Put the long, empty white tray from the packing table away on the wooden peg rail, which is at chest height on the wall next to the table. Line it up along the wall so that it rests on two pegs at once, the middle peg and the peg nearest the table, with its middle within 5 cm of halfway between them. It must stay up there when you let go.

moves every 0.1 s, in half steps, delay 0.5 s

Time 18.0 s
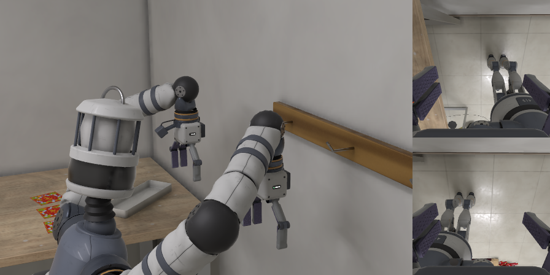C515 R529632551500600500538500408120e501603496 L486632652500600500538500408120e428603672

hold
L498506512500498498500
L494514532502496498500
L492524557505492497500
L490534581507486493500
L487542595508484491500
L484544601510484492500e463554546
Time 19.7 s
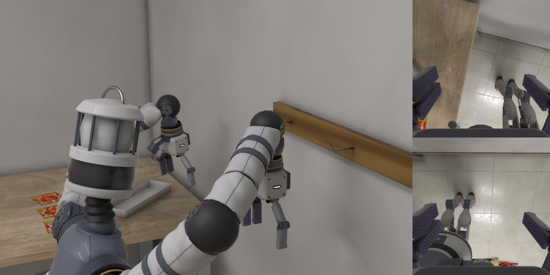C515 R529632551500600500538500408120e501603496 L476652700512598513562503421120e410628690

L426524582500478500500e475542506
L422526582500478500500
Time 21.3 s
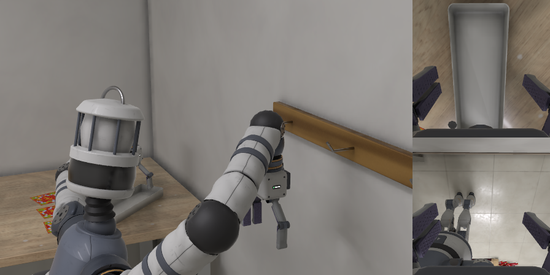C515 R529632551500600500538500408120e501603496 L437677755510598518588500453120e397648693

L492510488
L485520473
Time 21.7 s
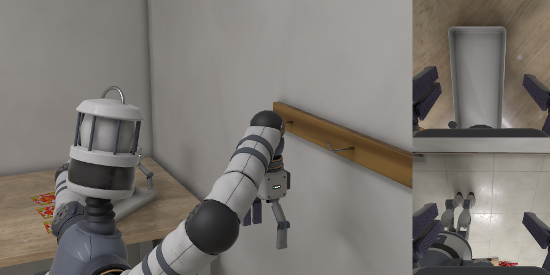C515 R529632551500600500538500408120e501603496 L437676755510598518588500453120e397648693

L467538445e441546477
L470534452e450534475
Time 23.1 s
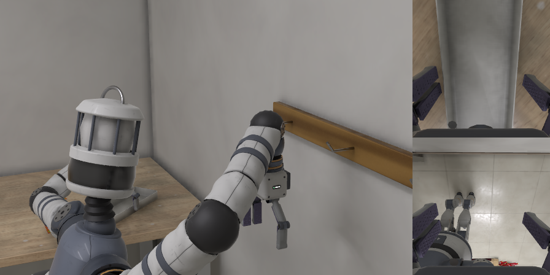C515 R529632551500600500538500408120e501603496 L426688738510598518588500453120e378664685

hold
L500502500
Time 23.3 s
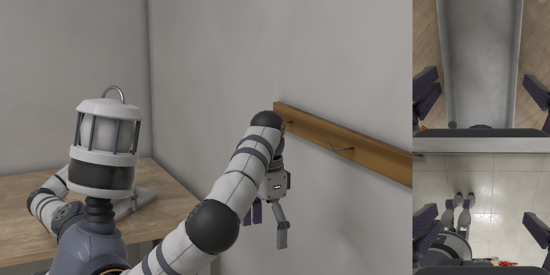C515 R529632551500600500538500408120e501603496 L424688735510598519588500453120e376664684

hold
L500500500500500500476
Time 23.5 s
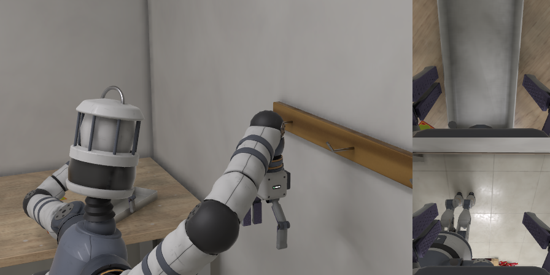C515 R529632551500600500538500408120e501603496 L423688733510598519588500453120e374665683

L500500500
hold
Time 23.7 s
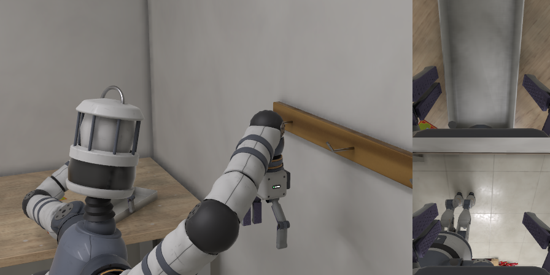C515 R529632551500600500538500408120e501603496 L423688733510598519588500453120e374665683

hold
hold
hold
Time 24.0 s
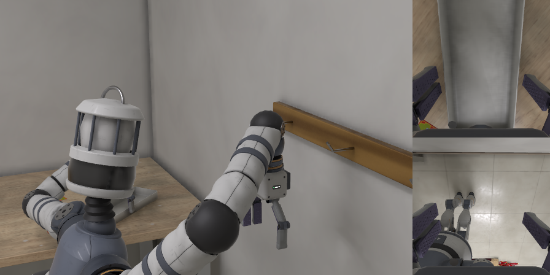C515 R529632551500600500538500408120e501603496 L423688733510598518588500453120e374665683

R497504508504500501500 L501492496
R490510523510502502500 L504476491e499486504
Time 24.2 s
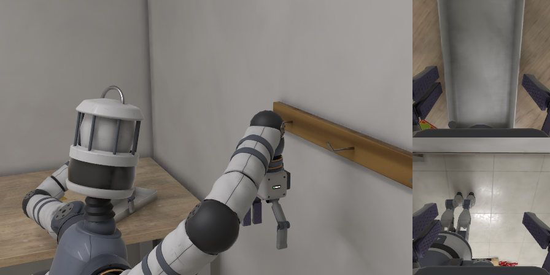C515 R529632551500600500538500408120e501603496 L423688733510598519588500453102e374665683

R482518544520506504500e516520491 L512454480500504500500e501474504
R475528563528508503500e529534487 L523438463500508498500e503466507
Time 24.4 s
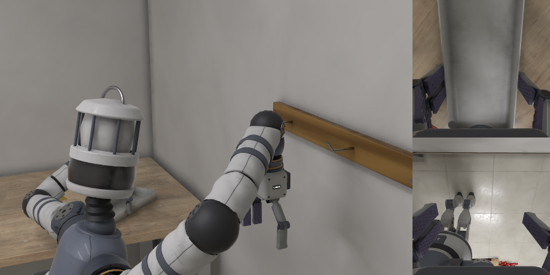C515 R529632551500600500538500408120e501603496 L423688733510598519588500453099e374665683

R473532574534508504500e537544486 L536438446502516498500e504466503
R469532580538510505500e535544486 L551450432504524499500e504468503
R468530580539510507500e533546486 L562466426505530497500e508476503
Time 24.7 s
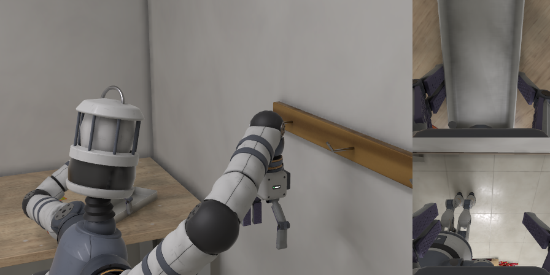C515 R528632552500600502538502408120e501603496 L423687733510598519588500453099e374664683

R468526578539510507500e525540486 L567476421505534497500
R472522576539508507500 L569482419505536497500
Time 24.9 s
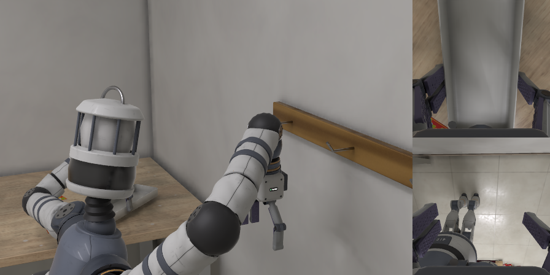C515 R526635557499600509536509407120e504606495 L425682730510598519588500452099e374660684

R473516574540508505500 L569484419505536497500
R473512574540510505500 L569482419503536494500
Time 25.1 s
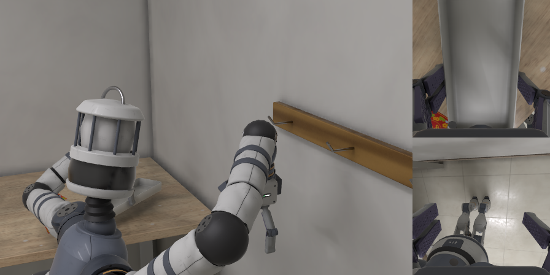C515 R523638565499598521533520408120e508611494 L429676724512597520584501446099e375657684

R475510573540510505500 L568480417503536496500
R478506569542510505500 L568478417503536496500
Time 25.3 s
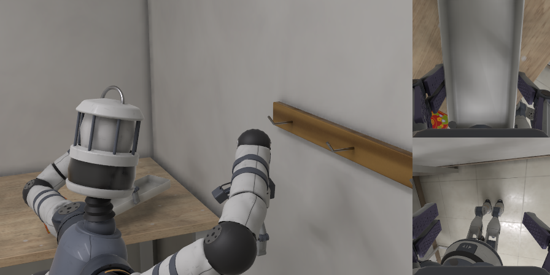C515 R520641573498594534529533410120e510614493 L435672716515597521578502437099e376655685

R481500564542510505500e509520494 L567474419502536498500
R479496559540510505500 L563470418500536498500
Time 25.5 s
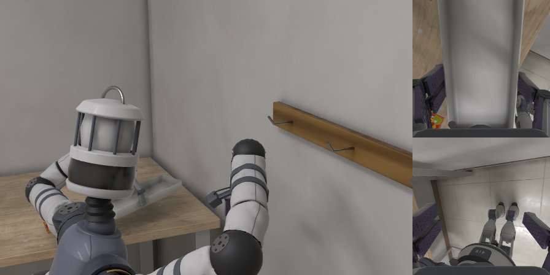C515 R517643581497589546525545414120e511616492 L442671708518596521570503428099e379655687

R482494558540508505500 L561466418500534500500
R482492554540508505500 L559462417500532500500
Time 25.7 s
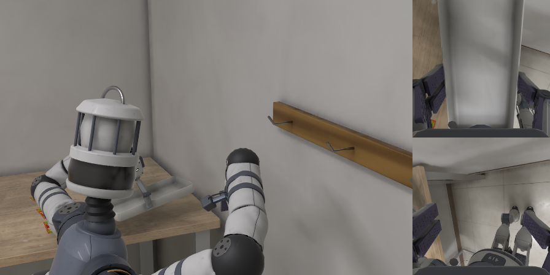C515 R514645589498582557521556420120e512617491 L449669700522595520560503420099e384653689

R485488548540510505500 L559458419498532502500e581450504
R484486544540510505500e497492506 L557454419498534502500e574436495
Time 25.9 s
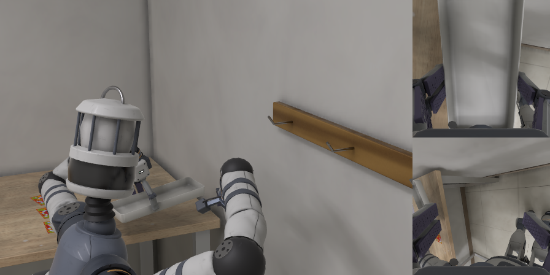C515 R512645596499573568518567428120e513619491 L456667691525595519550505414099e390651691

R483486538538508505500e512512510 L553450420497532504500e564426485
R484492534538508505500e535546518 L549448419497530506500e565428477
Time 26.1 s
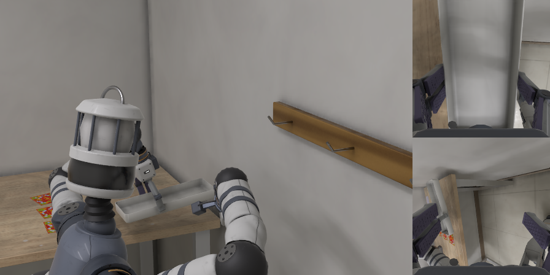C515 R510645602500564577514576437120e513619491 L462663683527595517539505408099e399648694

R485478530538508503500e546568527 L549438421495528503500
R485480526540508505500e557594535 L546440423495526505500
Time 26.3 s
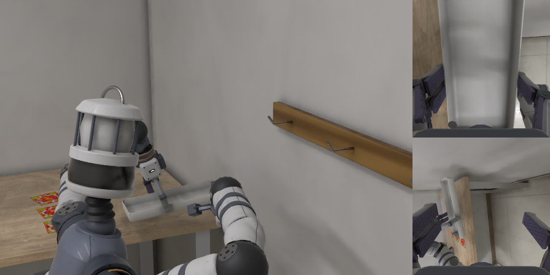C515 R509644607502553585511584448120e513618491 L468659675528595514528506404099e408643694

R490476523540510505500e552604540 L541440428493526505500e564440461
R493478519536508504500e541596542 L534446437495522505500
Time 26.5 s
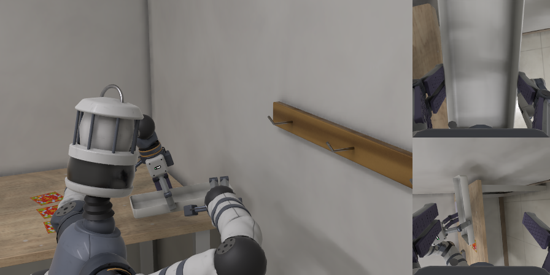C515 R507643612504541591507591459120e514619493 L474655666527596510517506402099e415635693

R493480515528506503500e528578536 L525456452495516503500
R498494510518504503500 L517476471497510504500
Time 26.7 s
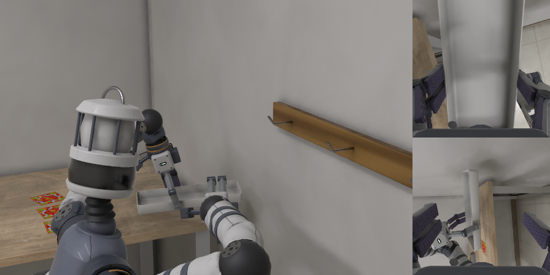C515 R505641615507529595505595471120e518625495 L479649658526596506507505400099e422628690

hold
hold
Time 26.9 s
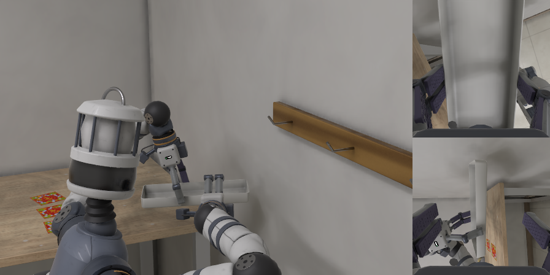C515 R504640618509517598503599483120e524635499 L483643651524597502497503400099e429623686

R498500500
L500500500
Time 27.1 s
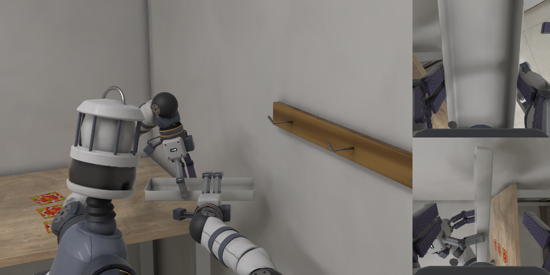C515 R503637620511506599501600494120e527643503 L486637644522598499490501401099e434618683

R501500504500500500460
R502500521500500500460e505510527
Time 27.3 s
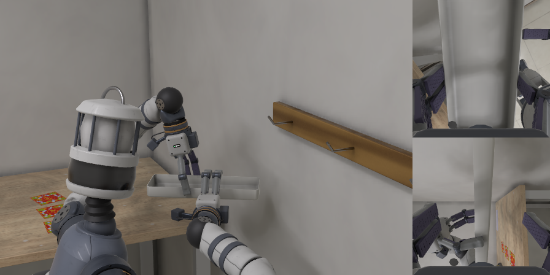C515 R503636620513501599500600499120e527646504 L488635642520598498487500401099e435617681

R503500539500502502460e511522551
R506500548e512528559
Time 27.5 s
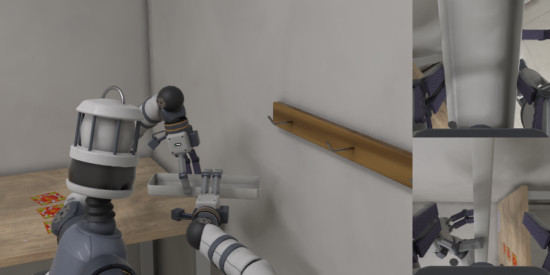C515 R503636620513500599500600500120e527646504 L488635642521598498487500401099e435617681

R504502543e509528552
R504502525500500500460e505520531
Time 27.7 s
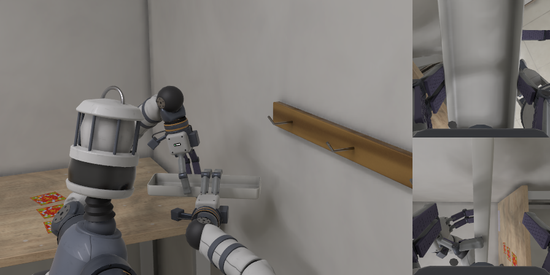C515 R503636620513500599500600500120e527646505 L488635642521598497487500401099e435617681

R500498510500500500460
R500498500500500500460
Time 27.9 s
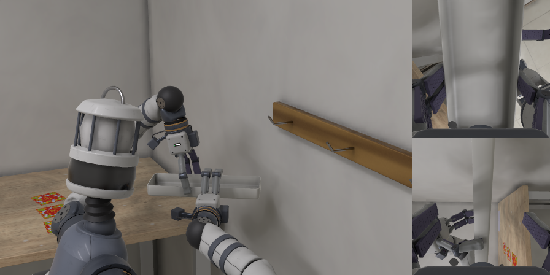C515 R503636623513500599500600500120e529648510 L488635642521598498487500401099e435617681

R498500500500500500460
R500502500500500500460
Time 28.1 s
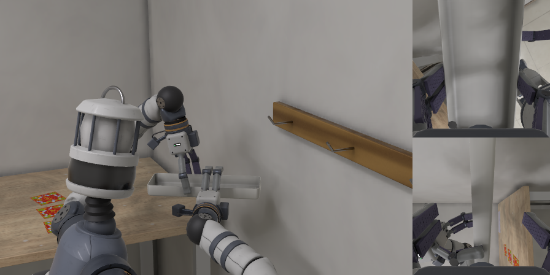C515 R504636628514501599499600499107e529650515 L488635642521598498487500401099e435617681

R500500500500500500476
hold
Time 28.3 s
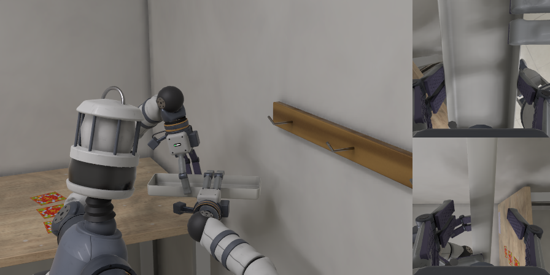C515 R504636630513501599499600499080e530651517 L488635642521598498487500401099e435617681

hold
R500500500
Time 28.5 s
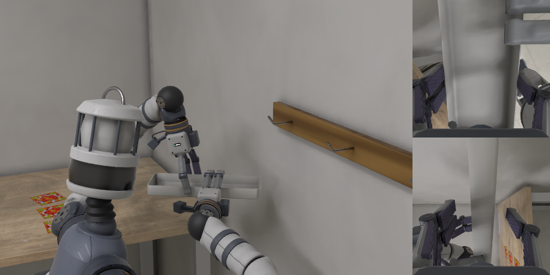C515 R504636630513501599499600499060e530651517 L488635642521598498487500401099e435617681

hold
R500500500502500500500
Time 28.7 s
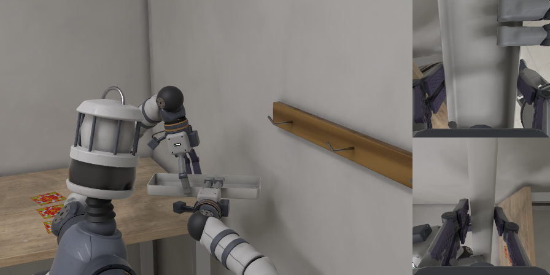C515 R504636631513501599499600499039e530651517 L488635642521598498487500401099e435617681

hold
hold
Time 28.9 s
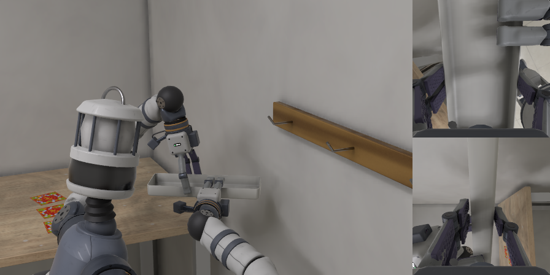C515 R504636630514501599499600499028e530651517 L488635642521598498487500401100e435617681

hold
L500502500498500500520
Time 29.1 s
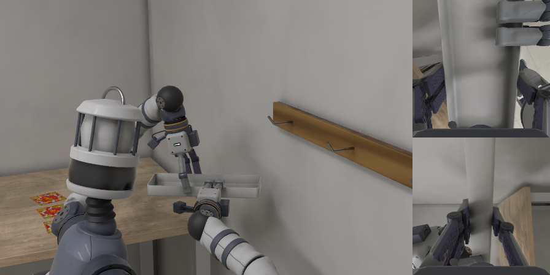C515 R504636630514501599499600499028e530651517 L488635642521598498487501401099e435617681

hold
hold
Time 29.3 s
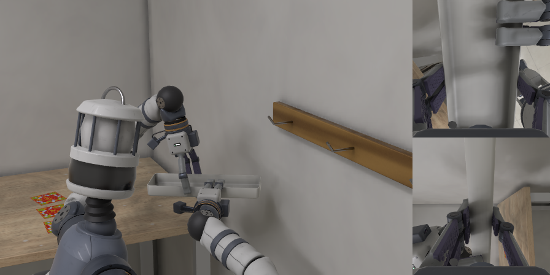C515 R504636630514501599499600499028e530651517 L488635642521598498487501401099e435617681

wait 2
L500500500
hold
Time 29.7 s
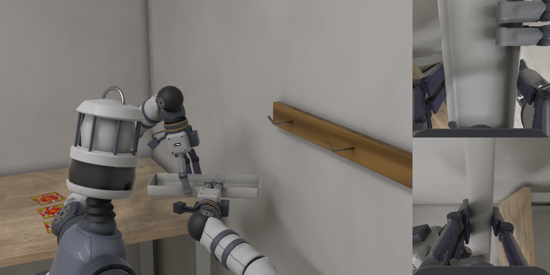C515 R504636630514501599500600499028e530651517 L488635642521598498487500401099e435617681

hold
L498486500503500496500
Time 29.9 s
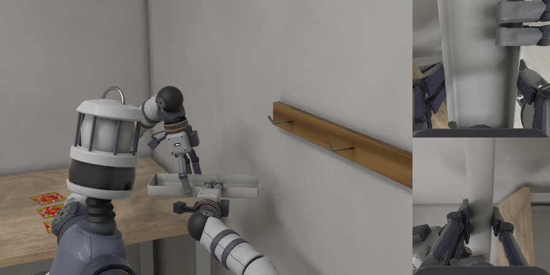C515 R504636630514501599500600499028e530651517 L488635642521598498487500401100e435617681

L491460503504500491500
L479438506507500481500
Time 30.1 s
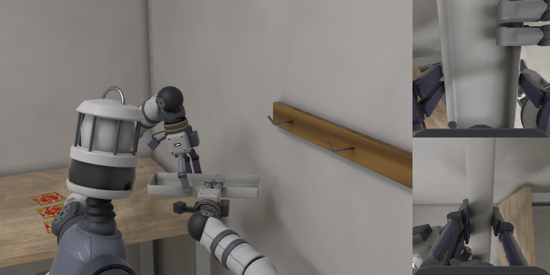C515 R504636630514501599499600500028e530652517 L488635642521598497487500401120e435617681

L461432511511500472500
L447444525514500466500
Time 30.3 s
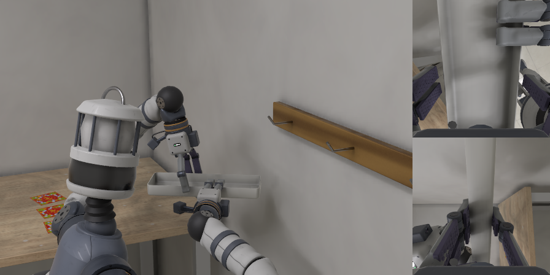C515 R504636630514501599499600500028e530652517 L488635642521598497487500401119e435617681

L437466544514500466500
R502496498500504500500 L439492566513500470500
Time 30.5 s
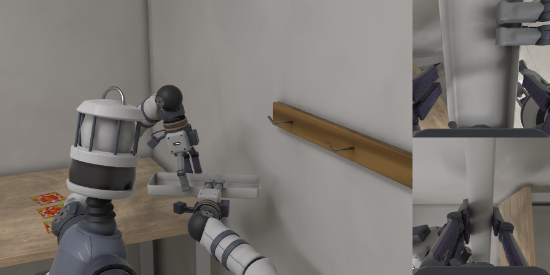C515 R504636630513501599499600500028e530652517 L487632642524597499487502401120e434615681

R505492493500510500500e498502510 L448514586510500477500
R509484483502520498500e501508514 L458526598507500483500
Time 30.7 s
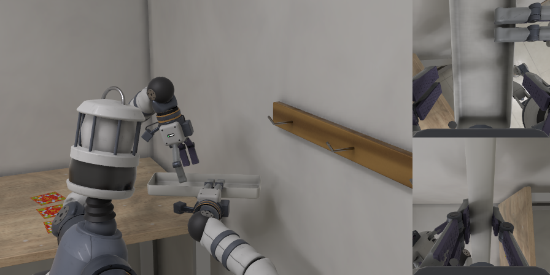C515 R504636630513500599499600500028e530652517 L484624643533594502487507401120e430613680

R514478476502530498500e501506529 L463532603506500487500
R518468467502536498500e500500536 L471530594506498491500
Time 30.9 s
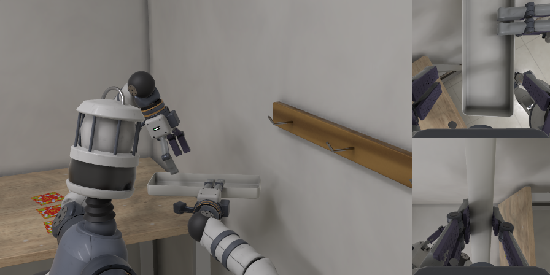C515 R504636630513500599499600500028e530652517 L477620647545589507488513402120e421615683

R518454456502540498500e500492545 L475526581505498493500
R518442446503540496500e497474540 L482516554503500494500
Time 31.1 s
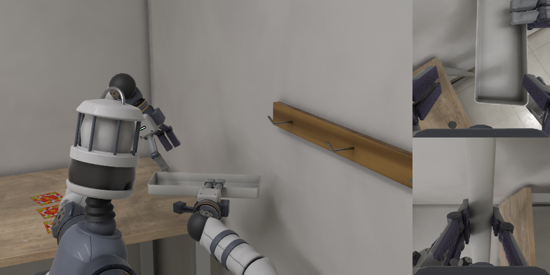C515 R504636630516501599499600500028e530652517 L472621655553584510490518402120e413621687

R518428434503538496500 L491510525502500498500
R515416428504534499500 L499502506
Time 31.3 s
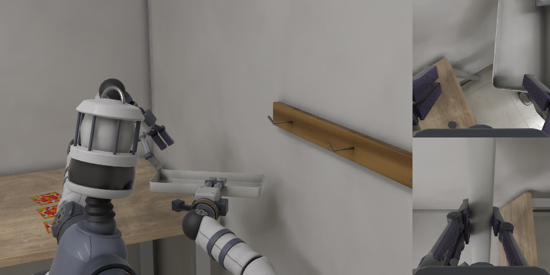C515 R506633627526500597500600500028e530652520 L468624666558581511491521403120e405630691

R511414425504530499500e482410485
R507412426502526498500
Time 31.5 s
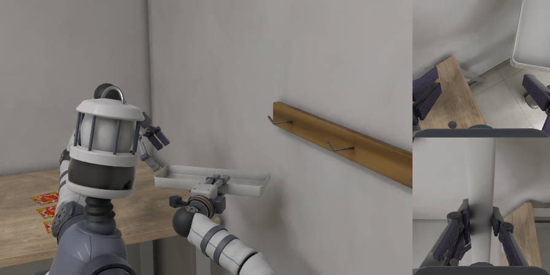C515 R508629623539499592501600501028e530652524 L465627675560579513492522403120e400636692

R505410426500524498500e471408456
R505408424502524498500e461406436 L500498500e502498500
